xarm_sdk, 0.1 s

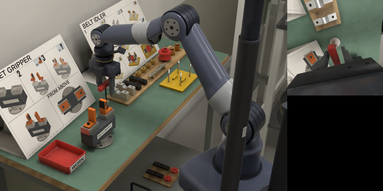R 580 198 1004, 0 -1 -100, -90 -44 1, 42. Base. Camera -770 936 1934, 70 -47 -53, -56 -83 1
arm.set_servo_cartesian([580.1, 198.0, 1004.4, 179.6, -0.6, -64.0])
arm.set_gripper_position(325)
base.move(0.0, 0.0, 0.0)

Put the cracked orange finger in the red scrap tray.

arm.set_servo_cartesian([579.8, 197.6, 1029.7, 179.9, -1.0, -63.7])
base.move(0.0, -0.1, 0.0)
